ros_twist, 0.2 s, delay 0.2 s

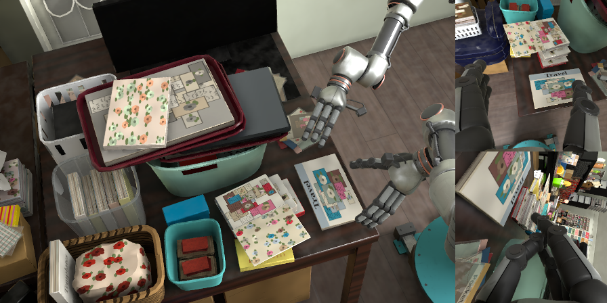R 492 -276 93, 67 68 -29, 3 37 93, 0, tips 0 24 136, 23 9 155, 0 32 156, -23 9 156. L 473 -33 177, 75 -19 -63, -23 -97 3, 126, tips 0 76 145, 23 -74 147, 0 -74 147, -23 -74 147. Camera 846 573 1280, -8 -59 -80, -96 26 -10

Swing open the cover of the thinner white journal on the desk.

finished: true
